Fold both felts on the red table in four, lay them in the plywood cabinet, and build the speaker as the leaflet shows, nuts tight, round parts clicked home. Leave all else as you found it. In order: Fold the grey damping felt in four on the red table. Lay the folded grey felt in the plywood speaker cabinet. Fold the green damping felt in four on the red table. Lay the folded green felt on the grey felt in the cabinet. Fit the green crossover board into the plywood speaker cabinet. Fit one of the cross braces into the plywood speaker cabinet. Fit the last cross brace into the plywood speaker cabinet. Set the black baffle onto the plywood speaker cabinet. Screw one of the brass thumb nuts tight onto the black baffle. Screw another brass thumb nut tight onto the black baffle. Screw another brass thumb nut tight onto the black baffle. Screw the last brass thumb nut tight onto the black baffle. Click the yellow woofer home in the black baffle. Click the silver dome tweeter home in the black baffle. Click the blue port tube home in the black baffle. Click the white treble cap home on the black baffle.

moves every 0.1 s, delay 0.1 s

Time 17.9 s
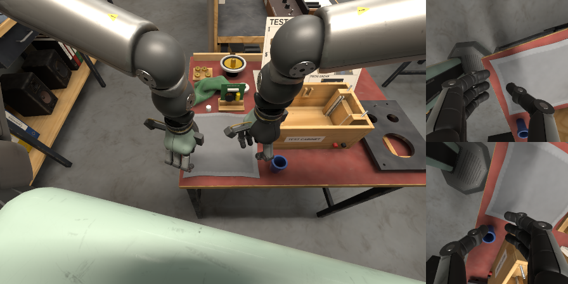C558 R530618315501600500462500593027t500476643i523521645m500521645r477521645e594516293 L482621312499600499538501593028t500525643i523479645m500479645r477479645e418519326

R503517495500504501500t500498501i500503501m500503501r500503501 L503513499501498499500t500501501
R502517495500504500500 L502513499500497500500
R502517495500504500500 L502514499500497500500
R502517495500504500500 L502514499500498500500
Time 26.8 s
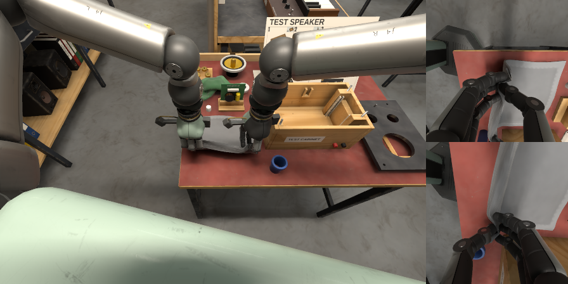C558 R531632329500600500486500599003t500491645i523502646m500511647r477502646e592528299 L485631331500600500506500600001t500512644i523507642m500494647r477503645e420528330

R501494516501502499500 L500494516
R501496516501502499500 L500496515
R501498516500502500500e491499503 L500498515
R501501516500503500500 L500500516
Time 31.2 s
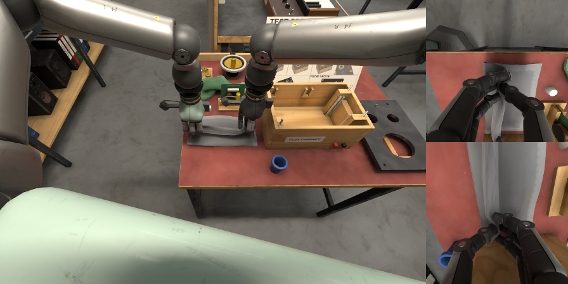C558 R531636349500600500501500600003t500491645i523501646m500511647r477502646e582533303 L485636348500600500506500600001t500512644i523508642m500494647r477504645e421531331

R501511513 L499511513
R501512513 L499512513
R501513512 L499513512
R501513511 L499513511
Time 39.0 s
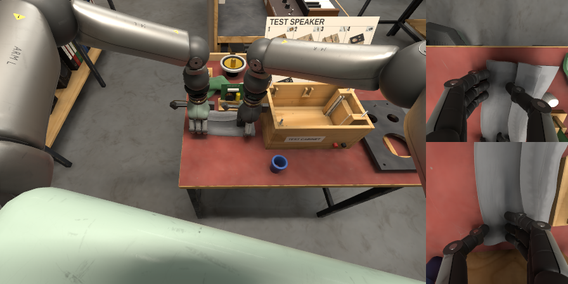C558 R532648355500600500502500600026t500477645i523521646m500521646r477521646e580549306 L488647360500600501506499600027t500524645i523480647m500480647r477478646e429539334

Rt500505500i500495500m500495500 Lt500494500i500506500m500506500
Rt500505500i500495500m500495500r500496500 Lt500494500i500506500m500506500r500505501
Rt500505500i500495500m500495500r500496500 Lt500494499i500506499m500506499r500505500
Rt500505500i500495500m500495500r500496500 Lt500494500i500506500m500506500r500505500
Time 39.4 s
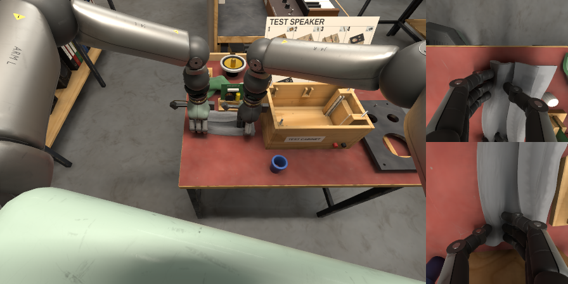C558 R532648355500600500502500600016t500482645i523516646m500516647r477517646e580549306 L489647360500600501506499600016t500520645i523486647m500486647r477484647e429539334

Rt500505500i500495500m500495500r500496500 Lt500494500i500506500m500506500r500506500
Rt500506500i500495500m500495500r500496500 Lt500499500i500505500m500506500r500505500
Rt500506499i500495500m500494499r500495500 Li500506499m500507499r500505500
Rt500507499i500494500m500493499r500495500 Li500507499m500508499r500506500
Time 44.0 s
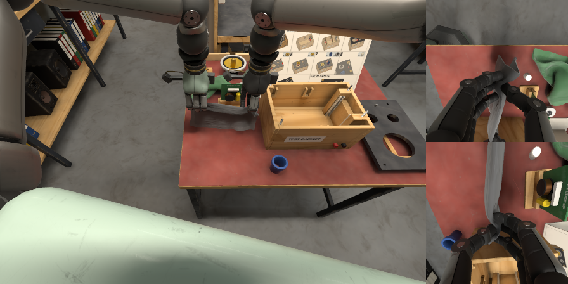C558 R532619358500600500503500600005t500490644i523503647m500513647r477500645e578527303 L489618360500600500507500600005t500515644i523501645m500492648r477498645e426523330

R503486502e494490498 L499486500
R502492501 L499492500
hold
hold
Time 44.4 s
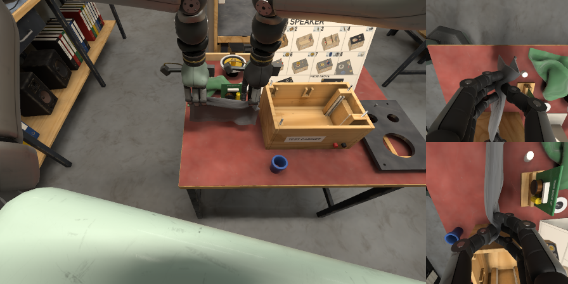C558 R532614359500600500503500600005t500490644i523503647m500513647r477500645e576523302 L488614361500600500507500600005t500515644i523501645m500492648r477498645e426520328

hold
hold
hold
hold
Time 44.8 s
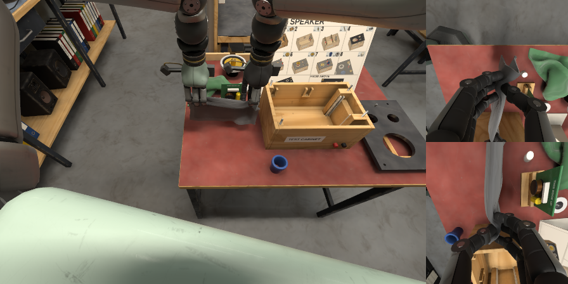C558 R532614359500600500503500600005t500490644i523503647m500513647r477500645e576523302 L488614361500600500507500600005t500515644i523501645m500492648r477498645e426520328

R503504500 L498504501
R503509502 L498509503
R502514503 L498514503
R502517503 L498517502
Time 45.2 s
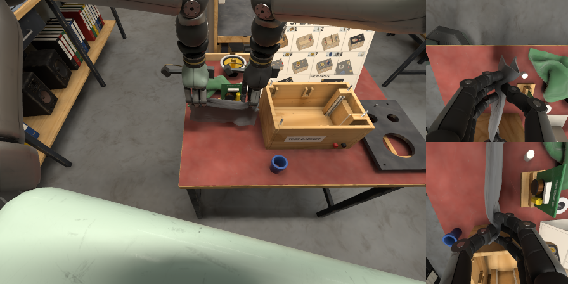C558 R532617360500600500503500600005t500490644i523503647m500513647r477500645e576524302 L488617362500600500507500600005t500515644i523501645m500492648r477498645e426521329

R503517500 L498517500
R503516495 L498516496
R503514489 L498514489
R502512484 L497513484
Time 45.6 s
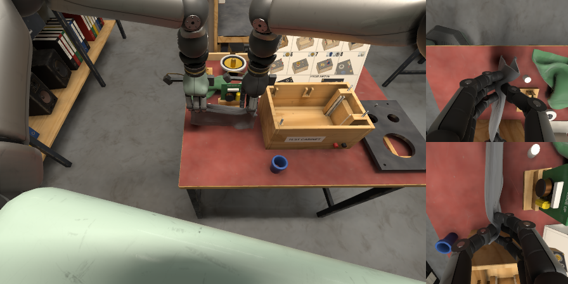C558 R532625359500600500503500600005t500490644i523504647m500513647r477500645e576528303 L488624361500600500507500600005t500515644i523501645m500492648r477498645e426525330

R502511481 L497512481
R502512480e510505499 L497511481
R501513481e508504499 L497512482
R502513483 L497512483
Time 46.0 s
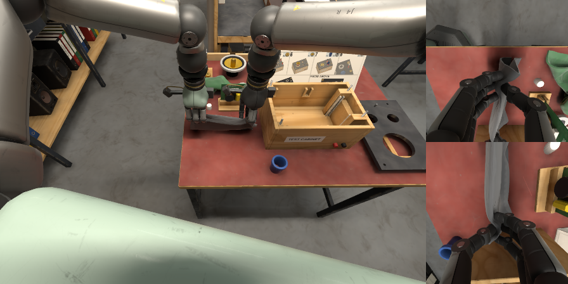C558 R532630352500600500503500600005t500490644i523504647m500513647r477500645e580531303 L488629354500600500507500600005t500515644i523501645m500492648r477498645e424528331

R502513484 L497513484
R502512484 L498513484
R502512483 L497512483
R502512483 L497512483
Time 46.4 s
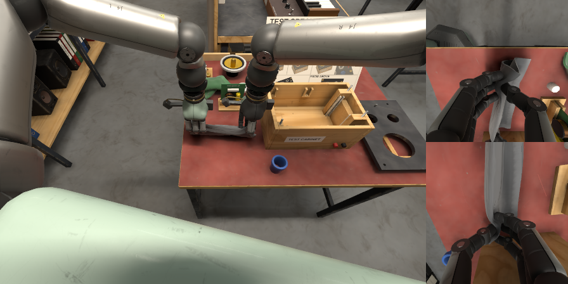C558 R531636346500600500503500600005t500490644i523503647m500513647r477500645e584533303 L487635347500600500507500600005t500515644i523501645m500492648r477498645e423531331

R502512483 L497512483e500504501
R501512483 L497512483
R502511482 L497511483
R502511482 L497511482
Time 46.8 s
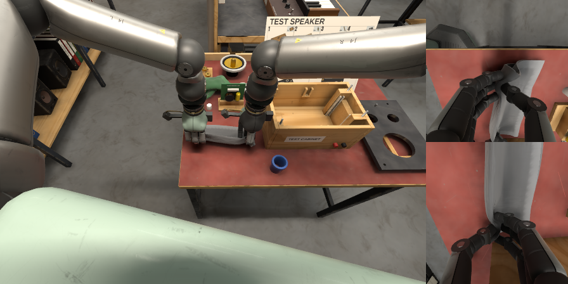C558 R531641339500600500503500600005t500490644i523503647m500513647r477500645e586536303 L487640340500600500507500600005t500515644i523501645m500492648r477498645e423533332

R501510482 L497510482
R501509482e504502499 L497509483
R502508485 L497507485
R502505489 L498505489
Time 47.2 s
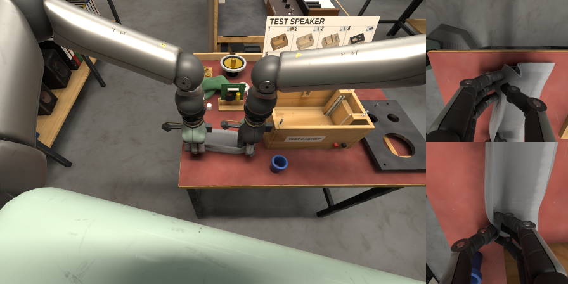C558 R530645332500600500502500600005t500490644i523504647m500513647r477500645e589538302 L486645333500600500507500600005t500515644i523501645m500492648r477498645e423536332

R502503493 L498503493
hold
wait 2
R503501498t500515492i500491495m500489495r500497498 L498500499t500484493i500503498m500513494r500505497
R503502498t500502497i500504498m500499498r500509501 L498501499t500496498i500491501m500500497r500492500
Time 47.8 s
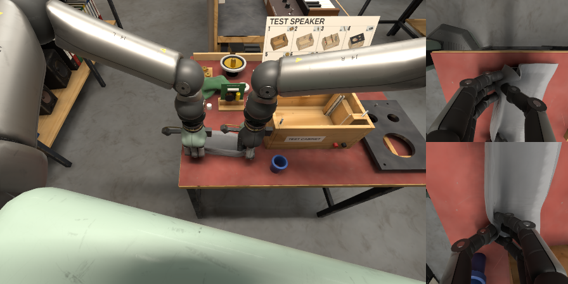C558 R530646330500600500503500600005t500490644i523504647m500513647r477500645e589539302 L486646331500600500507500600005t500515644i523501645m500492648r477498645e423537333

R502503497t500486501i500519500m500511499r500523502 L498502498t500509500i500477502m500485498r500479501
R502503498t500481502i500522500m500514500r500524502 L498503498t500514501i500477501m500482498r500477501
R501502499t500479502i500521500m500514500r500520501 Lt500516502i500477501m500482500r500479501
Rt500488501i500516499m500508500 Li500488500m500490500r500490500
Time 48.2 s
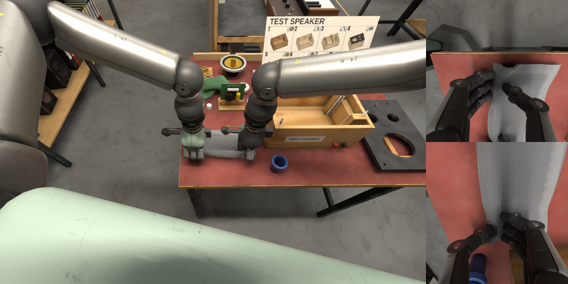C558 R531647329500600500503500600022t500481644i523518647m500521647r477517646e589540302 L486647331499600500506500600022t500521644i523484646m500481646r477481646e423538333

R500500499t500495500i500512499r500508500 Lt500508501m500497500r500497500
Rm500502500 Lt500506500i500499500
Ri500504500r500504500 Lt500504500
Rt500502499i500504500r500501500
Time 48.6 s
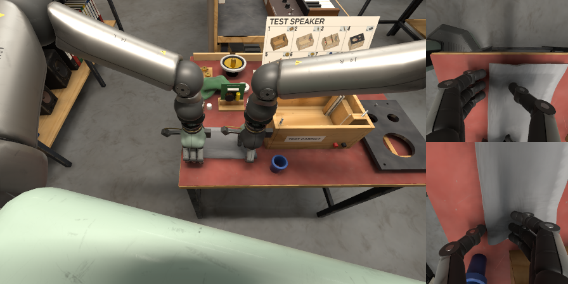C558 R531648329500600500503500600041t500470645i523533646m500529647r477529646e589540302 L486647331499600500506500600041t500531645i523472646m500472646r477472647e423538333

Rt500509498i500497500m500496499r500496499
Rt500516496i500492500m500491499r500491499 Lt500500501
Rt500498500i500498501m500499500r500499500
Ri500497501 Lt500499500
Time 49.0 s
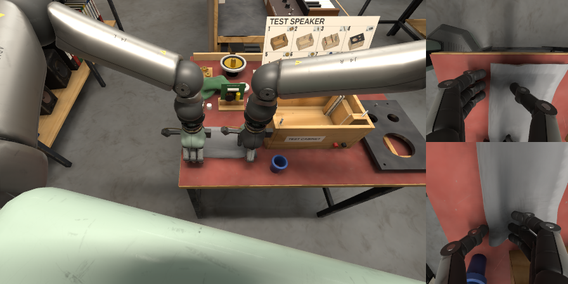C558 R531648329500600500503500600031t500477643i523532646m500526646r477526646e589540302 L486647331499600500506500600043t500533645i523472646m500472646r477472647e423538333

Rt500499501i500500501m500499500r500500501 Lt500499500
Rt500509499i500496500m500495500r500496500 Lt500498500
Rt500512498i500496499m500495499r500495499 Lt500498500
Rt500506499i500498500m500497500r500497500 Lt500498500
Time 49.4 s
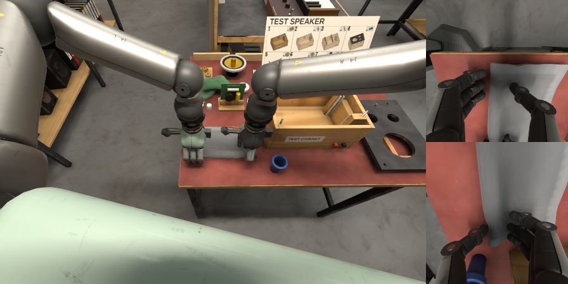C558 R531648329500600500503500600030t500477644i523530647m500524646r477525646e589540302 L486647331499600500506500600042t500532645i523472646m500472646r477472647e423538333

Ri500499500 Lt500498500
R501494499t500499501 L500494498t500498500
R501486499 L500487499t500498500
R500478499t500498501 L499479500
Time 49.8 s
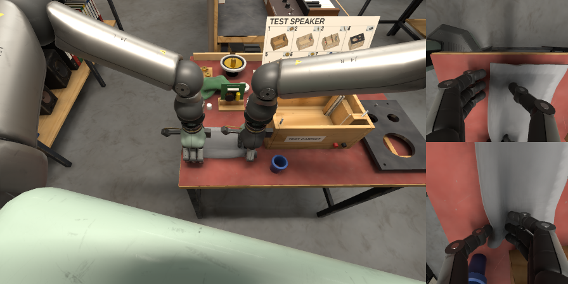C558 R531647329500600500502500600021t500483643i523528646m500522646r477522646e589539302 L486646331499600500506500600040t500530645i523472646m500472646r477472647e423538333

R499472499 L498472500
R499472500t500492501i500497500m500503500r500502500 L497472500
R499478500500498500500t500489501i500501500m500506500r500506500 L495475501500501500500t500501500e492484494
R498484501500493500500 L494479503500503500500e491486494
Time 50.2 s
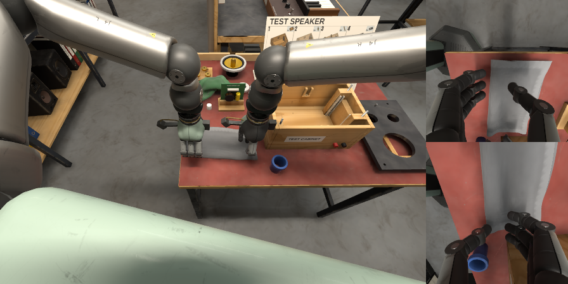C558 R530636329500600500502500600024t500480644i523527646m500522646r477522646e591533300 L485636331500600500506500600039t500529645i523472646m500472646r477472647e419532331

R497488501500487500500i500502500 L492481504500504500500e490488493
R495489502500484500500 L489482507500505500500
R494489502500484500500 L486483509500505500500
R493490503500484500500e490490501 L484484511500505500500
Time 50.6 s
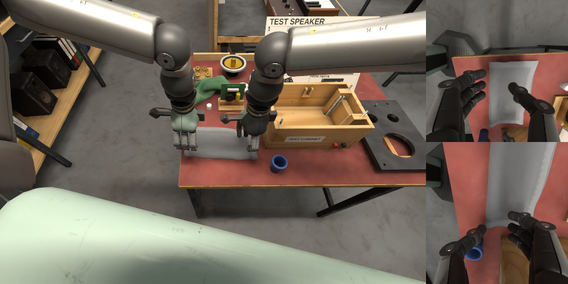C558 R529631330500600500486500599038t500471645i523528646m500527646r477528646e589529300 L481627334500600500512500599040t500530645i523472646m500472646r477472647e414526327

R493492503500484500500e489490501 L484485512500506500500
R492493503500484500500 L483486514500506501500
R492493504500485500500 L482488514500505501500
R492494504500485500500 L483488514500505500500
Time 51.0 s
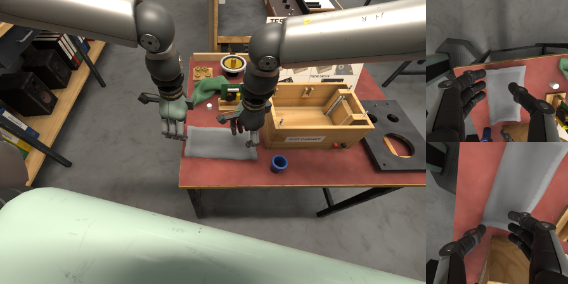C558 R526627332500600500462500593039t500471645i523528646m500527646r477528646e586525300 L474621339500600500520500598040t500530645i523472646m500472646r477472647e407523323

R492496503501484500500 L483489513500506500500
R492496503501484500500 L484490513500506501500
R492497503500484500500 L486492512500505501500
R493499502500484500500 L489493510500505500500
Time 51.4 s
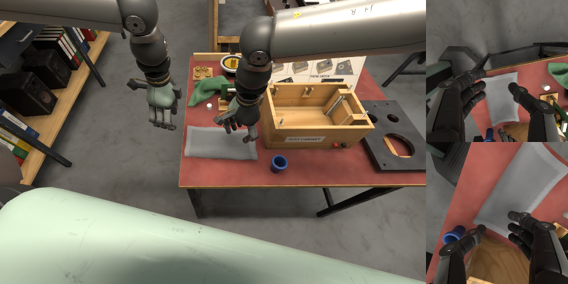C558 R522625334500600500441500581039t500471645i523528646m500527646r477528646e581523301 L466616346500600500529500596040t500530645i523472646m500472646r477472647e402523320

R493499502500484500500 L490493510500505500500
R494499502500485500500e490496501 L491494509501505500500
R494500502500484500500e489496501 L491494509501505500500
R494500502500484500500e490497501 L491494508500506501500
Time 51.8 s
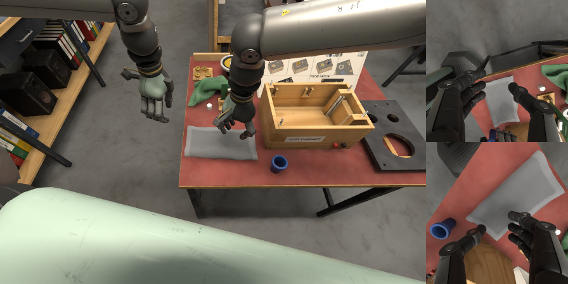C558 R519625336500600500423500564039t500471645i523528646m500527646r477528646e577522301 L461614351500600500536500593040t500530645i523472646m500472646r477472647e399522318

R493499502501485500500e490498501 L491494508500506501500
R493500502501485501500e490498501 L492495508500505500500
R493501502500484500500 L492495508500505500500
R494501502500484500500 L493496508500505500500
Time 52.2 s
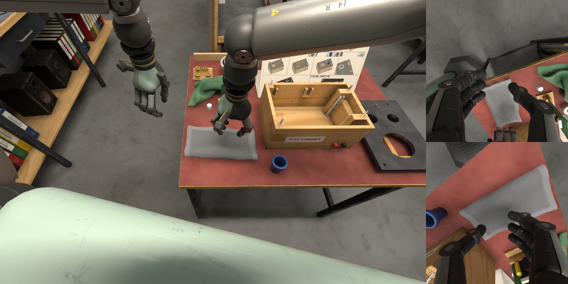C558 R516625337500600500410500544039t500471645i523528646m500527646r477528646e573520301 L457612355500600500544500590040t500530645i523472646m500472646r477472647e398521317

R493501502500484500500 L493497508500505500500
R493502501500484500500 L494497508500505500500
R494503501500485500500 L495497507501505500500
R495503501500487500500 L496498505501505501500e504496501
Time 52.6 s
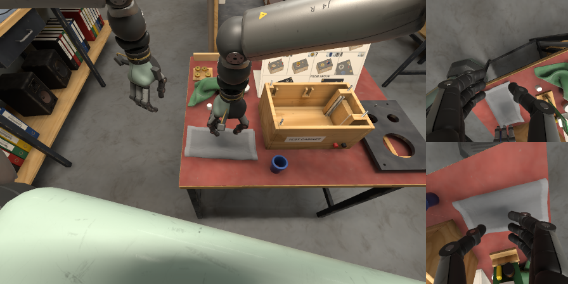C558 R512626339500600500402500521039t500471645i523528646m500527646r477528646e568519302 L454611359500600499551500586040t500530645i523472646m500472646r477472647e397521316

R496502500500490500500 L498498503
R498500500501495501500 L500498502500502500500
L500499500
R501499499500500500500
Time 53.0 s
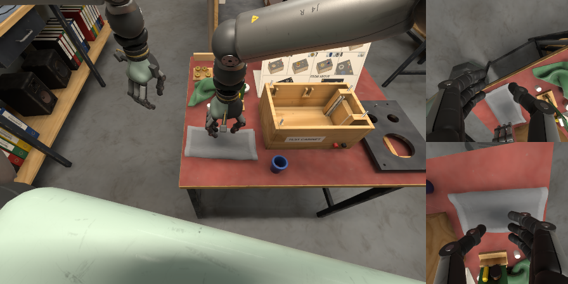C558 R510628339500600500400500506039t500471645i523528646m500527646r477528646e566519302 L452610361500600500555500583040t500530645i523472646m500472646r477472647e398520316

hold
hold
hold
hold
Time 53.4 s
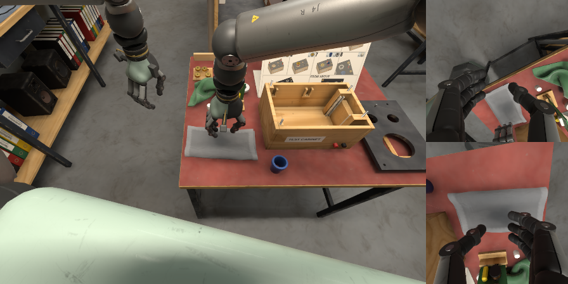C558 R510628339500600500400500506039t500471645i523528646m500527646r477528646e566520302 L452610361500600500555500583040t500530645i523472646m500472646r477472647e398520316

L502499498
R501499498
L501498498
hold
hold
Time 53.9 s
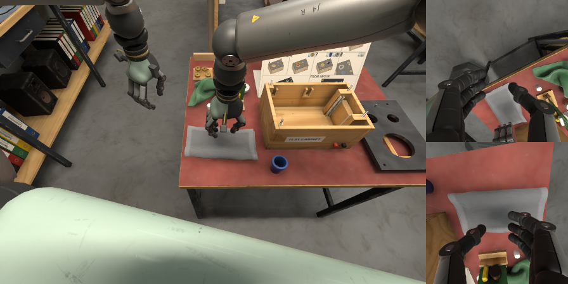C558 R510628339500600500400500506039t500471645i523528646m500527646r477528646e566519302 L452610361500600500556500583040t500530645i523472646m500472646r477472647e398520316

R500507499t500498500i500501500m500502500r500501500
R499515500
R497522500
R496526500
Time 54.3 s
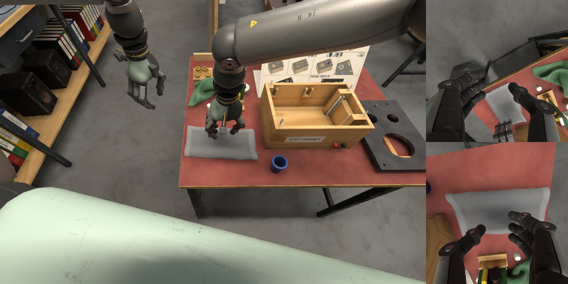C558 R510631340500600500400500506041t500470645i523529646m500529646r477528646e565522303 L452610361500600500555500583040t500530645i523472646m500472646r477472647e398520316

R496525499e491515505
R498522499
R498517499
R500513499
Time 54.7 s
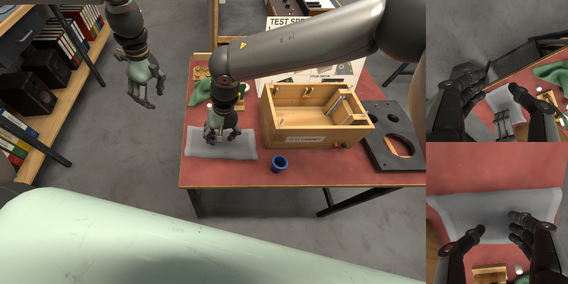C558 R508642340500600500400500506042t500469645i523529646m500529646r477529646e562528305 L452610361500600500555500583040t500530645i523472646m500472646r477472647e398520316

R501510499
R501509499
R500507499
R500505499
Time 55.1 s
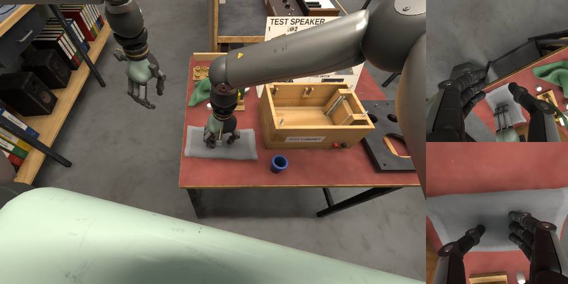C558 R508647340500600500400500506042t500469645i523529646m500529646r477529646e561532306 L452610361500600500555500583040t500530645i523472646m500472646r477472647e398520316

hold
R501502499m500500501
Rr500501501
Ri500501501
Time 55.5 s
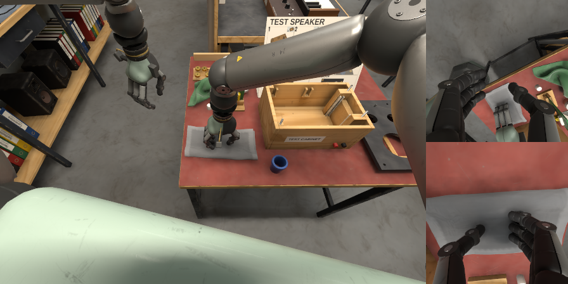C558 R508648340500600500400500506042t500469645i523528646m500529647r477528646e561533307 L452610361500600500555500583040t500530645i523472646m500472646r477472647e398520316

hold
Rr500502501
Rt500501500i500499500m500498500r500499500
Rt500505500i500495500m500495500r500495500
hold
Ri500495500m500495500r500495500
Rt500505500i500495500m500495500r500495500
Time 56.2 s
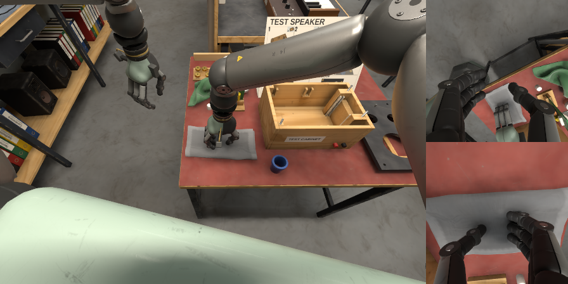C558 R508648340500600500400500506035t500472645i523525646m500525647r477525647e561533307 L452610361500600500555500583040t500530645i523472646m500472646r477472647e398520316

Ri500495500m500495500r500495500
Rt500505500i500495500m500495500r500495500
Rt500505500i500495500m500495500r500495500
Ri500495500m500495500r500495500
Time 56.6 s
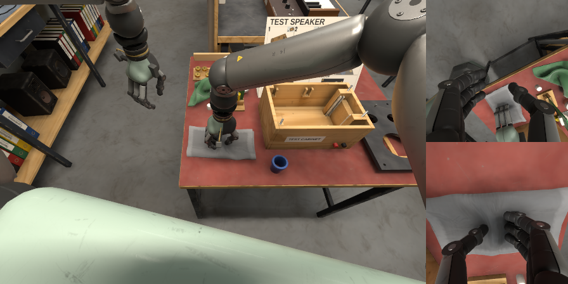C558 R508648340500600500400500506027t500476645i523520646m500520647r477520647e561533307 L452610361500600500555500583040t500530645i523472646m500472646r477472647e398520316

Rt500505500i500495500m500495500r500495500
Rt500505500i500495500m500495500r500495500
Rt500505500i500495500m500495500r500495500
Rt500505500i500495500m500495500r500495500
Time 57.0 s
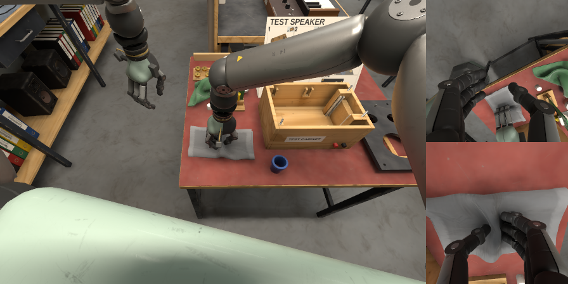C558 R508648340500600500400500506017t500480645i523515646m500515647r477515647e561533307 L452610361500600500555500583040t500530645i523472646m500472646r477472647e398520316

Rt500505500i500495500m500495500r500495500
Rt500505500i500495500m500494500r500495500
Rt500506500i500495500m500494500r500495500
Rt500501499i500495500m500493499r500494500
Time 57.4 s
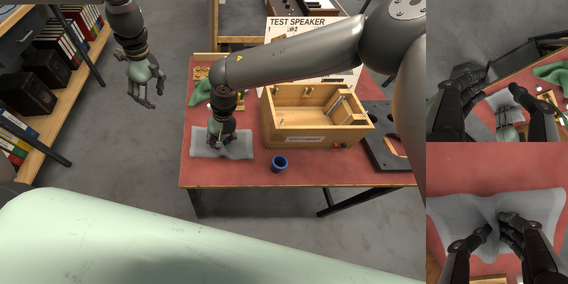C558 R508648340500600500400500506012t500483646i523510647m500512647r477510647e561533307 L452610361500600500555500583040t500530645i523472646m500472646r477472647e398520316

R501502498i500495500m500493499r500494500
Ri500494500m500498499r500493500
Ri500494499r500493499
Ri500496499m500498499r500496499
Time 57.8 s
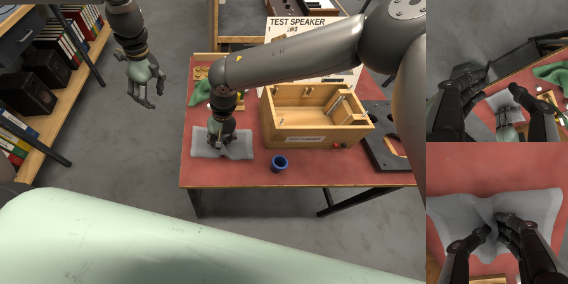C558 R508648340500600500400500506010t500481645i523505647m500509647r477505648e561533307 L452610361500600500555500583040t500530645i523472646m500472646r477472647e398520316

Rt500505498i500498499m500496499r500497498
Rt500509497i500497498m500494498r500496497
Rt500510497i500496498m500494498r500495498
Rr500496498
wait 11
R502497498
R502492498
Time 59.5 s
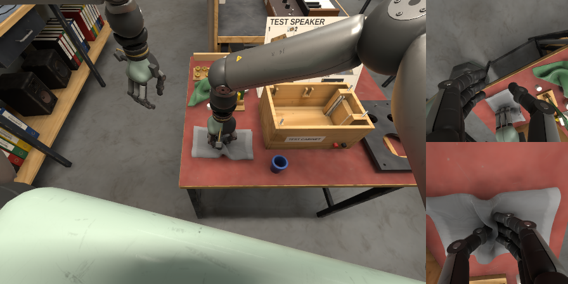C558 R508648340500600500400500506008t500482645i523503646m500508647r477503646e561533307 L452610361500600500555500583040t500530645i523472646m500472646r477472647e398520316

R501486499
R500481499
R501479498
R501479499t500508497m500494498
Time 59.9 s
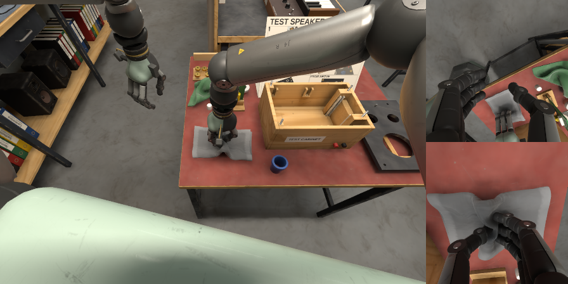C558 R508643340500600500400500506007t500483645i523502646m500508647r477501645e562530306 L452610361500600500556500583040t500530645i523472646m500472646r477472647e398520316

R500479499
R501479499e499486496
R500480498
R498479499
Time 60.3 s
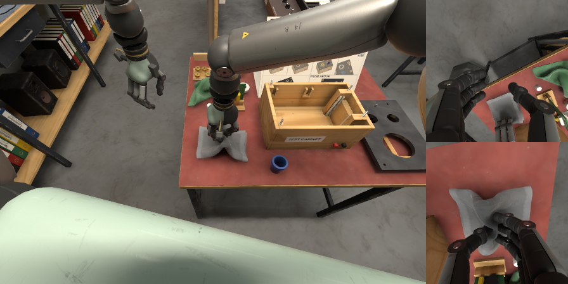C558 R508634340500600500400500506007t500483645i523502646m500508647r477501645e563524304 L452610361500600500555500583040t500530645i523472646m500472646r477472647e398520316

R497480499
R497480499
R496480499
R495480499
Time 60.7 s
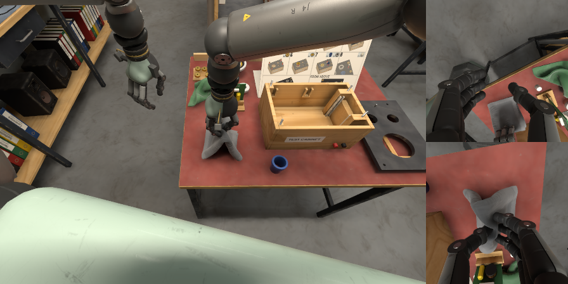C558 R507626340500600500400500506007t500483645i523502646m500508647r477501645e563519302 L452610361500600500555500583040t500530645i523472646m500472646r477472647e398520316

R493480499
R493480499
R495484499
R497489499
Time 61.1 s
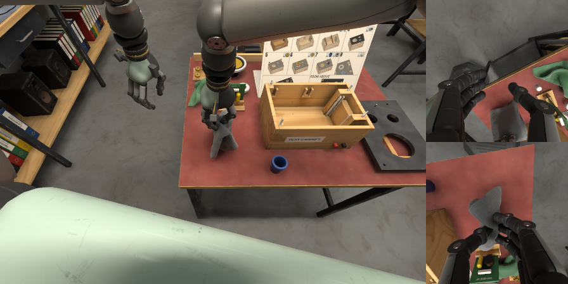C558 R504617340500600500400500506007t500483645i523502646m500508647r477501645e561515300 L452610361500600500555500583040t500530645i523472646m500472646r477472647e398520316

R498494499
hold
hold
hold
